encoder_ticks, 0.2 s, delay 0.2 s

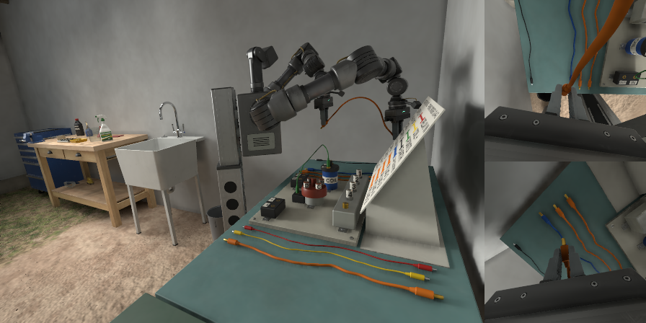R joints 114 10 -115 69 -80 27 23, 627 -166 991, 4 -3 -100, -84 -55 -2, 14. L joints 134 7 -102 121 -60 33 -13, 375 32 1052, 2 -1 -100, -66 -75 0, 14. Torso joints 658. Base. Camera 14 -1268 1237, -5 96 -26, 100 3 -9
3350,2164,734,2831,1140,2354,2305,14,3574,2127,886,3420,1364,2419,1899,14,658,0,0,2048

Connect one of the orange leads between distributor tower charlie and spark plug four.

3412,2344,772,3014,1242,2482,2596,0,3578,2081,931,3421,1411,2228,1937,0,658,0,0,2048
